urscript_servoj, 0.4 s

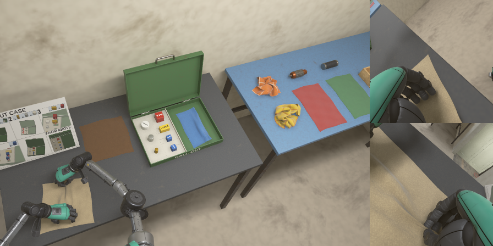R joints 74 24 -60 52 -83 70 116, 629 -104 13, 2 6 -100, 18 98 7, 0, tips 16 44 120, 20 58 124, 4 60 124, -12 55 122, -27 58 110. L joints 77 26 -79 86 103 -69 -59, 453 -30 15, 0 -1 -100, 36 93 -1, 52, tips 15 -13 125, 21 -80 125, 4 -80 125, -13 -81 121, -28 -83 109. Torso joints 238. Base. Camera -136 -112 1637, 40 -37 -83, -53 -84 12
servoj([1.2911, 0.4256, -1.0520, 0.9027, -1.4445, 1.2278, 2.0213]) # right
rq_move(255) # right
set_thumb([0.016, 0.044, 0.120]) # right
set_index([0.020, 0.058, 0.124]) # right
set_middle([0.004, 0.060, 0.124]) # right
set_ring([-0.012, 0.055, 0.122]) # right
set_little([-0.027, 0.058, 0.110]) # right
servoj([1.3436, 0.4611, -1.3708, 1.5046, 1.7930, -1.2080, -1.0275]) # left
rq_move(118) # left
set_thumb([0.015, -0.013, 0.125]) # left
set_index([0.021, -0.080, 0.125]) # left
set_middle([0.004, -0.080, 0.125]) # left
set_ring([-0.013, -0.081, 0.121]) # left
set_little([-0.028, -0.083, 0.109]) # left
set_torso([0.238])
set_base([0.000, 0.000, 0.0000])

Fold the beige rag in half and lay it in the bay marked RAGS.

servoj([1.2893, 0.4220, -1.0552, 0.8872, -1.4466, 1.2321, 2.0149]) # right
set_thumb([0.016, 0.049, 0.119]) # right
set_index([0.021, 0.053, 0.123]) # right
set_middle([0.004, 0.056, 0.123]) # right
set_ring([-0.012, 0.056, 0.122]) # right
servoj([1.3364, 0.4577, -1.3726, 1.4939, 1.7955, -1.2062, -1.0374]) # left
rq_move(126) # left
set_thumb([0.016, -0.017, 0.124]) # left
set_index([0.021, -0.077, 0.125]) # left
set_middle([0.004, -0.079, 0.125]) # left
set_ring([-0.013, -0.076, 0.121]) # left
set_little([-0.028, -0.078, 0.109]) # left
set_base([0.000, 0.000, 0.0002])
